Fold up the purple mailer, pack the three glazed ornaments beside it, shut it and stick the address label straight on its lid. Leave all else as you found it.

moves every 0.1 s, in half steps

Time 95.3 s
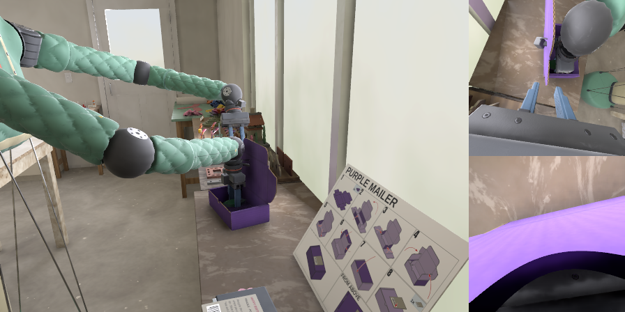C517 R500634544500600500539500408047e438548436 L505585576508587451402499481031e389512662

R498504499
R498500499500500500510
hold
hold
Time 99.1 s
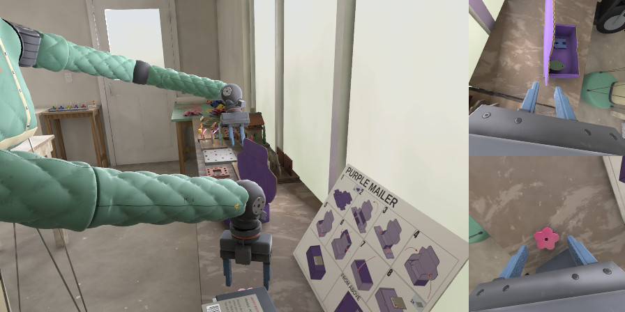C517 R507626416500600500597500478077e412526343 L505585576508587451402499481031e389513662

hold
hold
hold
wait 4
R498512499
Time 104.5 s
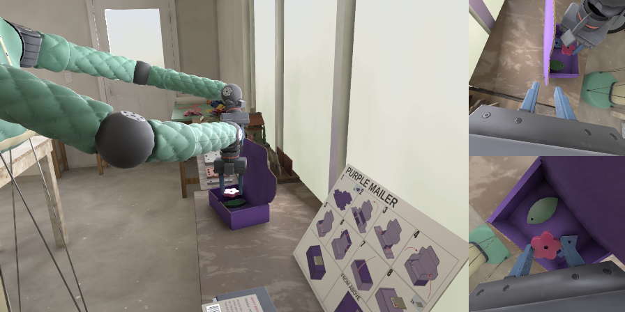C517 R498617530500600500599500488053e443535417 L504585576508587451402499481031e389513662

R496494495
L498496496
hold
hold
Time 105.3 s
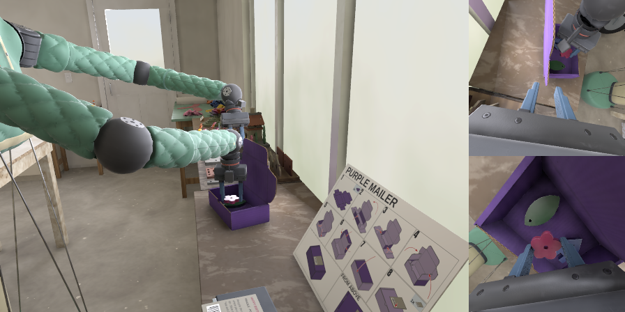C517 R498625530500600500599500488053e442539418 L505585576508587451402499481031e389513662

R498564496
R498542499
R498520499
R497506498
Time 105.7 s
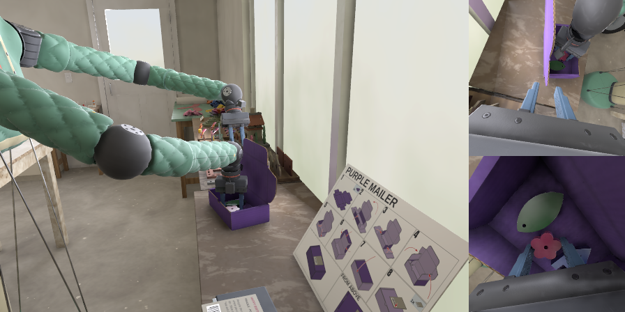C517 R498634529500600500599500488053e440543421 L505585576508587451402499481031e389513662

R497502498500500500510
hold
hold
hold
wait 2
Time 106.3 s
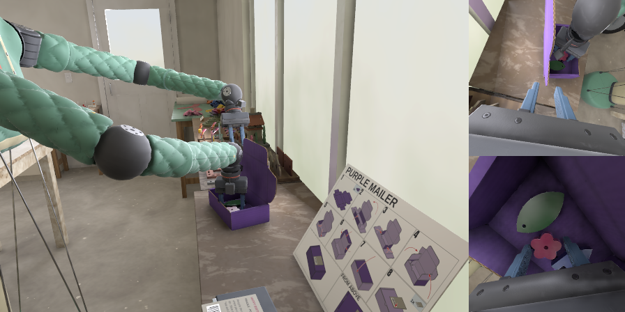C517 R498635529500600500599500488063e440543421 L505585576508587451402499481031e389513662

R498472499
R498444499
R500418497
R500402493500500500492e519458492
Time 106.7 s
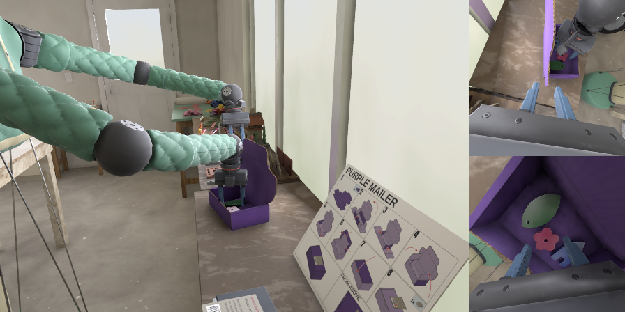C517 R498625529500600500599500488063e441539419 L505585576508587451402499481031e389513662

R508394483e521450489
R515398474500500500484e517454485
R519400469e514458485
R520402467502500501493e514458485
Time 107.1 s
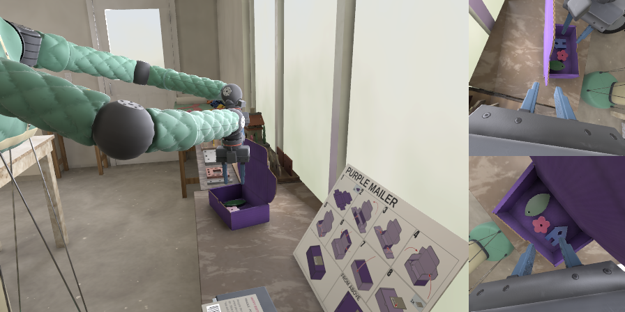C517 R500605525501600500599499488047e445528411 L505585576508587451402499481031e389513662

R524404468503498502500
R529408469508492503500
R537422475524478505500
R546434480542466507496
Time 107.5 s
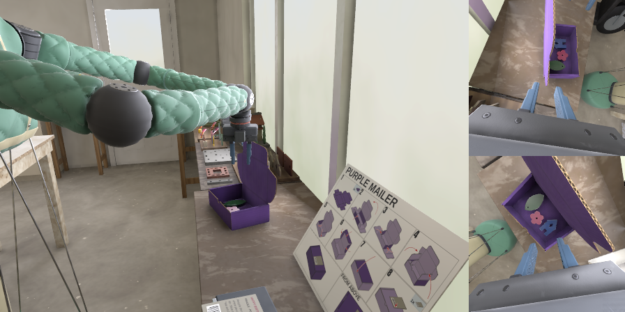C517 R508583519498600509600503496040e446520403 L505585576508587451402499481031e389513662

R549442482550460510500
R552442482553456510500
R551446489551458509500
R547458491544464508500
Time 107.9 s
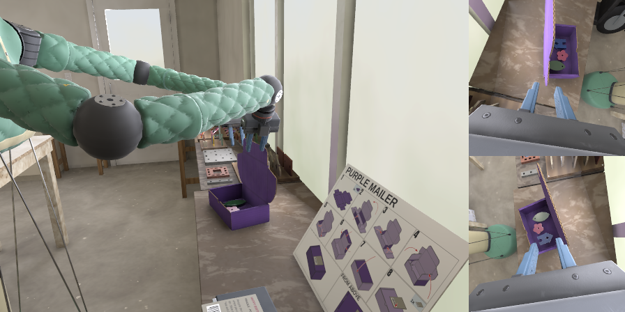C517 R518572516485591539597506525036e443525398 L505585576508587451402499481031e389513662

R543474500526478505500e512504554
R536490509510492500497e516492558
R522494507501500498497
R507496500498502499497
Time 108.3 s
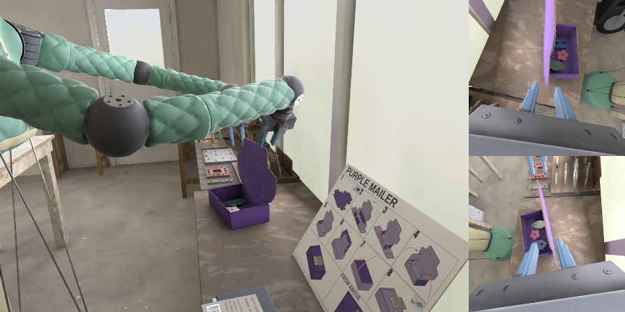C517 R528568516476583550592503539033e445525404 L505585576508586451402499481031e389513662

hold
hold
hold
R498498499
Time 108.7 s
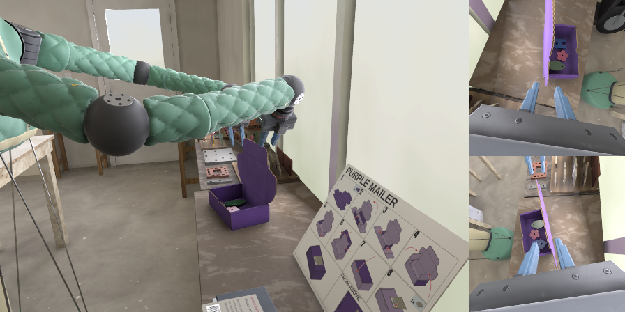C517 R528568516476583550592503539033e445525404 L505584576508587451402499481031e389513662

hold
hold
hold
hold
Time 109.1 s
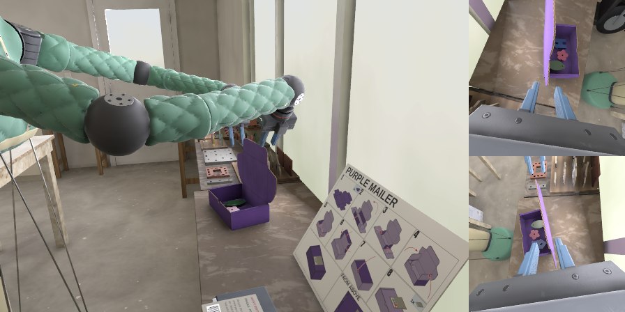C517 R528568517476583550592503539033e445525404 L505585576508587451402499481031e389513662

R494510505 L494500485500478500500
R489526514501498498497 L493508472499458502497
R487532520 L497526468500468503500e517514485
R488528519 L504540468e532522471
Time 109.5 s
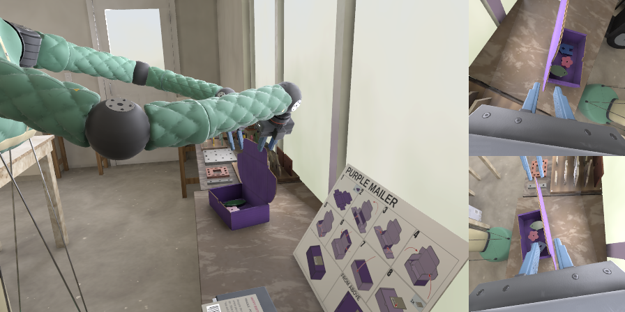C517 R527574520476583550592502539030e445527406 L504589571517587453408497461028e388513662

R489526514 L509540472500498500500e531528469
R493518510502500501470 L506530479500500500472
R494506505 L501512488
hold
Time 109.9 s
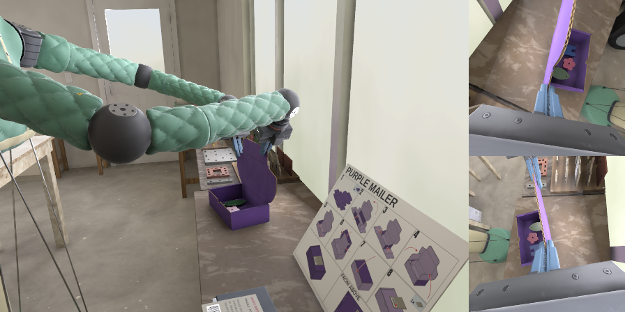C517 R526578522476583551592503539002e444530408 L506595568517587453408497461002e391516659

hold
R496496499500500497500
R494496498504500488500 L500496497
R491498496511500476500 L501496498500500503500
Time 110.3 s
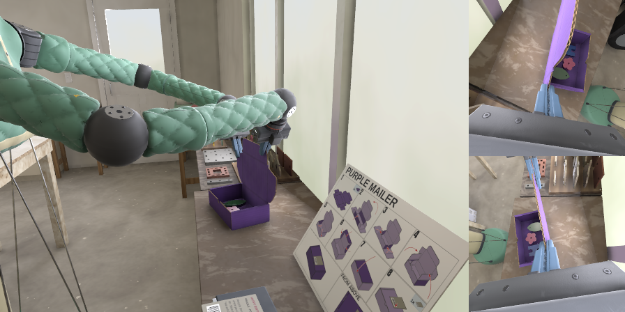C517 R525578522482583553592496539002e443530406 L506595568517587453408497461002e391516659

R486500492517500461500
R484502491523498447500e464542435
R483504492526498439500e455550433
R483508492527498435500e444562435
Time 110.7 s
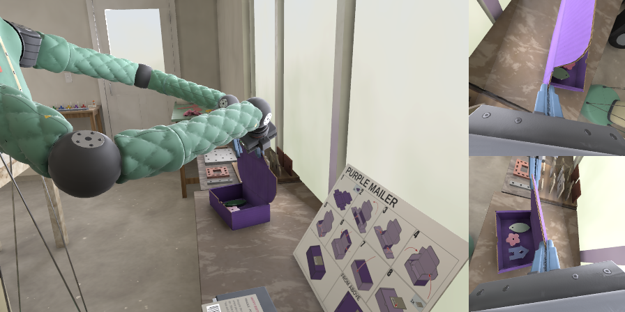C517 R522578521514574566582454534002e435538388 L506595568517587454408497461002e392516659

R483512492529498432500e437572444
R483514492529500432500
R485516493529500432500
R486516495528500433500
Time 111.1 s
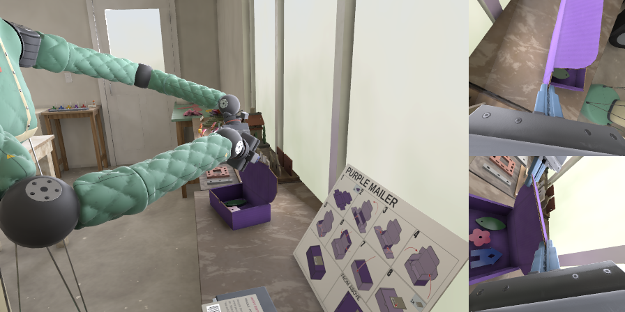C517 R519581519544542579547414520002e419554375 L506595568516587454408497461002e392516659

R488516496525498441500
R490514500523498447500 L498496499494500501500
R494514501520500450500
R497516498522502449500e543450503 L500496497
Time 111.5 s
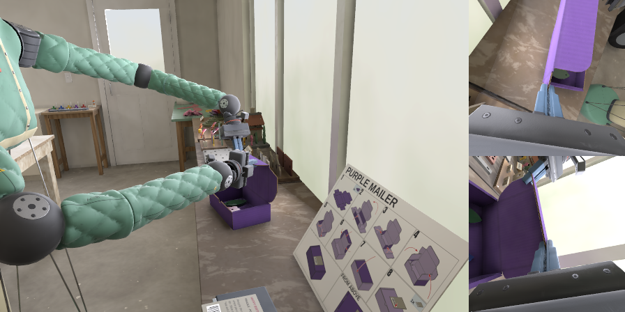C517 R518585519554506584508400503002e413560373 L506595568516587454408496461002e392516659

R498516496521502446500e540468523
R500516497521500446500e524504548
R500516500521500446500e518524566
R499512502517500458500
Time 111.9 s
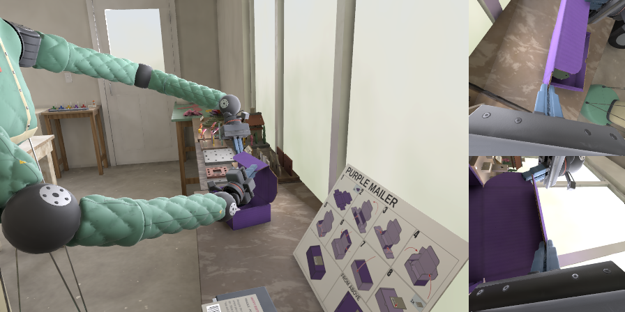C517 R519589519549471582468406486002e417559379 L506595568516587454408496461002e392516658

R499506502513500470500
R497502500505500486500
hold
R497494498493500515500
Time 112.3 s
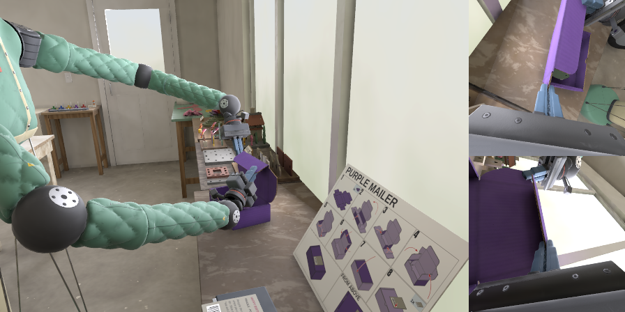C517 R519590519547465581461410483002e418562384 L506595568516587453408496461002e392516659

R495488496486500535500
R495480496480500550500e506464459
R498478496475500559500
R498478499474500561500
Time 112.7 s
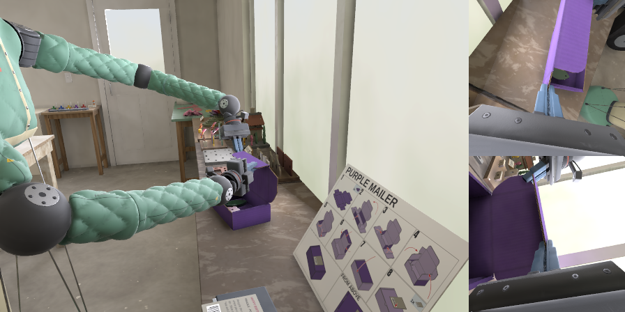C517 R518586519554500584500400501002e416556373 L506595568517586452408496461002e391517659

R496478502476500557500
R497480500479500554522e499516517
R499484502483502545500e532474514
R498486499486500535500e542456512
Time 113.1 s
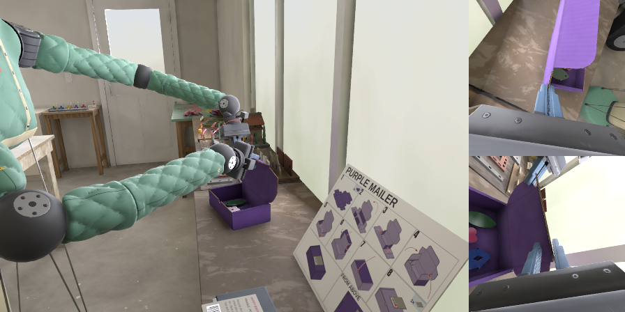C517 R519583519548534581538409516024e414560374 L506594568516586451408496461002e391517659

R496484495489500524500
R487480480492500517500
R477470460496500512500
R480460440494500518503
